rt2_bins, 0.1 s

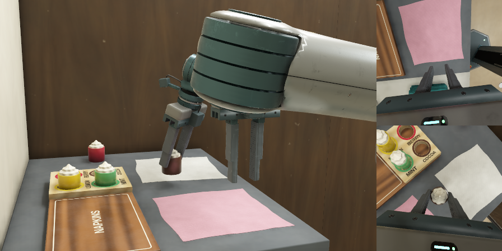R 641 -120 76, 31 -14 -94, -39 -92 1, 54. L 435 135 124, 0 0 -100, -87 -49 0, 37. Base. Camera 409 924 368, 17 -97 -18, -98 -18 1

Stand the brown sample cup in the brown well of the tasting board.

0 146 130 130 128 128 128 163 128 128 128 128 128 128 181 128 128 128
